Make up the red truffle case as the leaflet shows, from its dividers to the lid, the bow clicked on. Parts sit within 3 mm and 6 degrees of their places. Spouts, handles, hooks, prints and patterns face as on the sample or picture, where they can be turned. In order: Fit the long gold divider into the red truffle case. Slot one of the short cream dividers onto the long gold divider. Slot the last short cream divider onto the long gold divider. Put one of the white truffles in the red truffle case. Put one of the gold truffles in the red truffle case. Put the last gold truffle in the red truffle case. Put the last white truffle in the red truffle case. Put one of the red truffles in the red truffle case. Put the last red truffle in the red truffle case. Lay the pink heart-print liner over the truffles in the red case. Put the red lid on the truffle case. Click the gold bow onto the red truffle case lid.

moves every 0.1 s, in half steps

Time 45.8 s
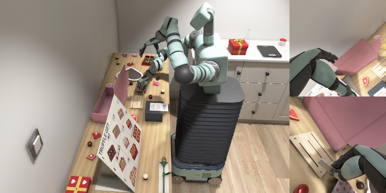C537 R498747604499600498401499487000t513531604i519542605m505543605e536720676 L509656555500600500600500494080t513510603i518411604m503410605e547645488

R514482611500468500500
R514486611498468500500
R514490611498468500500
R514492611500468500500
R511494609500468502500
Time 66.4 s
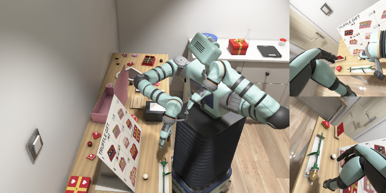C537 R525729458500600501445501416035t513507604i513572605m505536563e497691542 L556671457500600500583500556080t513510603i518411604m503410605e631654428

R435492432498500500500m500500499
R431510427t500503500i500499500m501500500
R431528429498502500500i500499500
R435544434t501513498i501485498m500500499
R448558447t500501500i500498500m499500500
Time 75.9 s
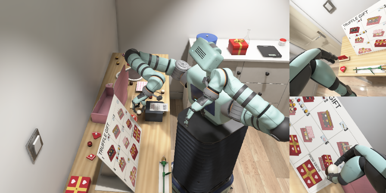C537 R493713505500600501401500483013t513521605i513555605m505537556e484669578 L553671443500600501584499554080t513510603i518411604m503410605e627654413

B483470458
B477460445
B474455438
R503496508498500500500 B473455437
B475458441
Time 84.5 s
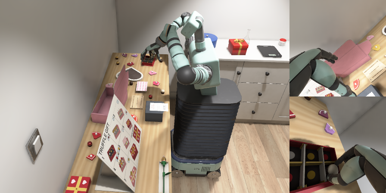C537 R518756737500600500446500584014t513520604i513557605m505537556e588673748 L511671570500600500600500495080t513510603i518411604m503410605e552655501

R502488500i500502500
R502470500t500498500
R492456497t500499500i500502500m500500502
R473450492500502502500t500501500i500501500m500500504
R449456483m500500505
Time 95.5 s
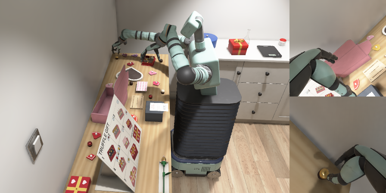C537 R440749741501600501400501507016t512520605i513559605m506536562e535707725 L511671570500600500600500495080t513510603i518411604m503410605e552655501

hold
R504496500
hold
R504498498t500498500i500502500
R504508498t500494500i500506500
R506520498498500502500i500505500
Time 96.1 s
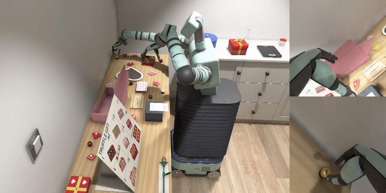C537 R440751741500600500400500507020t512517605i513563605m506537562e535707725 L511671570500600500600500495080t513510603i518411604m503410605e552655501

R504526498
R504526500
R504522498
R504516496
R504508498
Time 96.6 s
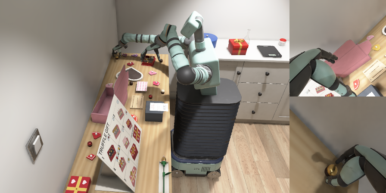C537 R440758741500600500400500507024t512514605i513564605m506537562e535711724 L511671570500600500600500495080t513510603i518411604m503410605e552655501

hold
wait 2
Rt501508500i500495500
hold
Rt500507500i500495500
Rt500506500i500495500
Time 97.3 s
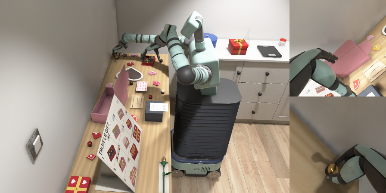C537 R440758741500600500400500507015t513521605i513560605m506537562e535711724 L511671570500600500600500495080t513510603i518411604m503410605e552655501

Rt500505500i500495500
Rt500503500i500497500
Rt500504499i500496499m500500499
Rt500505498i501494498m500500497
R504486498t500508498i501492498
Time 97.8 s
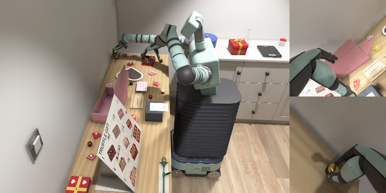C537 R440758741500600500400500507012t513523605i513557605m506537561e535711724 L511671570500600500600500495080t513510603i518411604m503410605e552655501

R506468498m500500497
R520448503500494500500m500500497
R545436509500484500500e539478543
R571440511500476500500e564480562
R593456508500470500500m500500498
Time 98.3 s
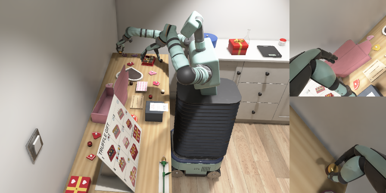C537 R451745743499600500400499493011t513523605i513557605m506537557e545707734 L511671570500600500600500495080t513510603i518411604m503410605e552654501

R604472501500468500500
R608480493498470500500
R607488483498472498500
R607494477498474498500
R606498471498476498500
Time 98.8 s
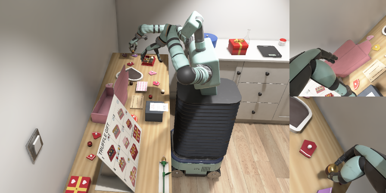C537 R480742739499600501405499468011t512523605i513557605m506537556e572700749 L511671570500600500600500495080t513510603i518411604m503410605e552655501

R606502469498478498500
R598502469500482498500
R584504464498482498500e541380483
R574506465498484498500e507358461
R576508471500486498500e507380457
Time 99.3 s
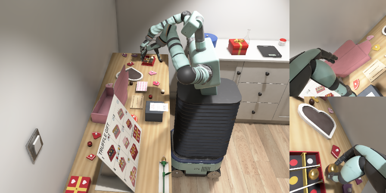C537 R503744730500600501412500452011t512523605i513557605m506537556e587670747 L511671570500600500600500495080t513510603i518411604m503410605e552654501

R585508476500488500500e528428470
R575514477500490498500e531470488
R551514484500492498500e522494498
R530510492e510504503
R512504497
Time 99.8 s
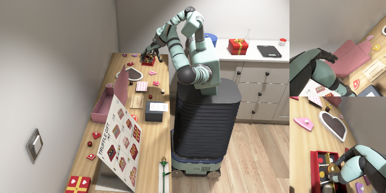C537 R517748726500600501415500447011t512523605i513557605m506537556e593660743 L511671570500600500600500495080t513510603i518411604m503410605e552654501

hold
hold
R502498498
R502508500498500500500
R502518502
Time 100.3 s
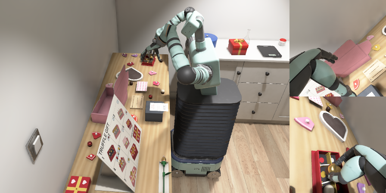C537 R517750726500600500416500447011t512523605i513557605m506537556e593661743 L511671570500600500600500495080t513510603i518411604m503410605e552654501

R502522502
R502520502500498502500
R502518500
R502514498
hold
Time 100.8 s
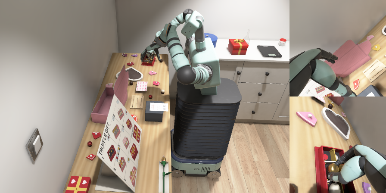C537 R516756726500600500416500446011t512523605i513557605m506537556e591666745 L511671570500600500600500495080t513510603i518411604m503410605e552654501

hold
hold
R504498500t500504499i500496499
Rt500501500i500499500
Rt500499500i500501500
Rt500498500i500502500
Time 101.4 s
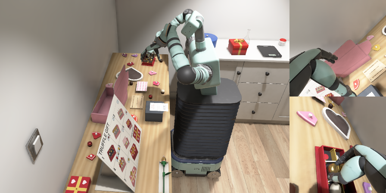C537 R516756726500600500416500446013t512522605i512559605m506537556e591666745 L511671570500600500600500495080t513510603i518411604m503410605e552654501

Rt500498500i500502500
Rt500498500
Rt500498500i500502500
R502496500
R502486500t500497500
R502470500i500503500
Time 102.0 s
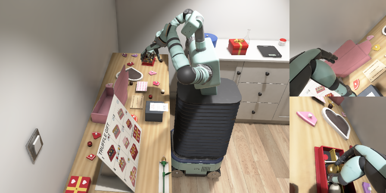C537 R516755726500600500416500446016t512520605i512560605m506537556e592665745 L511671570500600500600500495080t513510603i518411604m503410605e552654501

R497458490500498500500i501500500m500500502
R484452475500492500500i500498500m500500504
R471456454500482500500m500500505
R457466431500474500500t501500500
R456476415500470500500m500500503
